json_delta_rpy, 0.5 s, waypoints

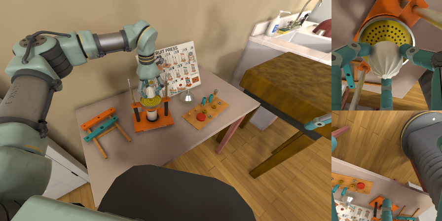R 333 -371 340, 0 0 -100, -64 77 0, 142, tips 0 -82 147, 71 41 147, -71 41 147. L 560 181 209, 1 0 -100, 8 -100 0, 47, tips 0 29 146, 28 -16 146, -29 -17 146. Base. Camera 104 14 600, 67 14 -73, 20 -98 0

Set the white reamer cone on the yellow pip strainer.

{"right": {"position": {"x": 0.2, "y": 0.0, "z": 0.0}}, "left": {"position": {"x": 0.0, "y": 0.7, "z": -33.0}, "grip": 0.23, "thumb": {"thumb_x": 0.0, "thumb_y": -10.3, "thumb_z": -3.6}, "index": {"index_x": -14.9, "index_y": 6.2, "index_z": -5.0}, "middle": {"middle_x": 13.3, "middle_y": 8.1, "middle_z": -4.8}}, "base": {"forward": 0.0, "left": 0.1, "turn_left": 0.0}}
